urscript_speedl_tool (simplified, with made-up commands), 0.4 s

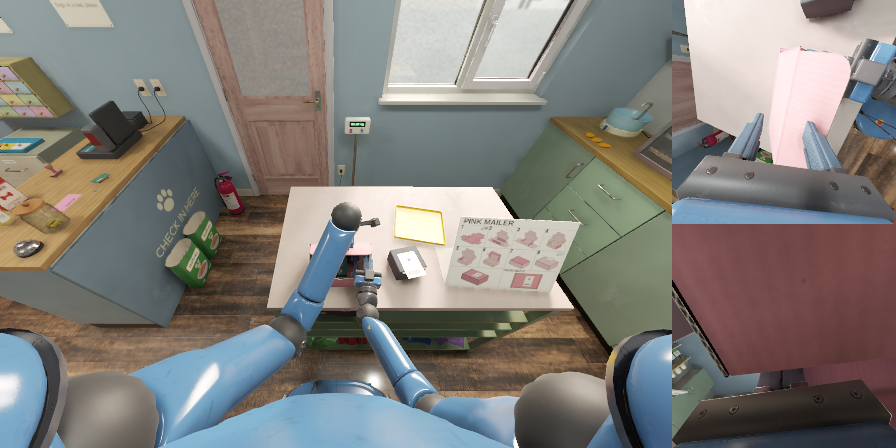R 125 755 469, 9 -6 99, -99 -5 9, 7. L 28 623 455, 1 93 37, 1 37 -93, 55. Base. Head 0 50. Camera 1738, 0 77 64, 100 0 0

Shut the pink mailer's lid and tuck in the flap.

right: speedl(in_tool([0.000, 0.000, 0.000, 0.00, 0.00, 0.00]), a=5)
right: rq_move(254)
left: speedl(in_tool([0.000, 0.035, 0.127, -0.33, 0.00, 0.00]), a=5)
left: rq_move(102)
set_base([0.000, 0.000, 0.000])
set_head([0.00, 0.00])
